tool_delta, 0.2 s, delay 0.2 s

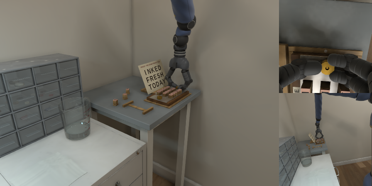R 206 383 1056, 0 100 1, 78 0 -62, 10, tips 0 -18 157, 15 12 159, -15 18 160. Base. Camera 409, 0 36 93, 100 1 0

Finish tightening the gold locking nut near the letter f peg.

R499501501500501515490t500514492i500491495m500484492
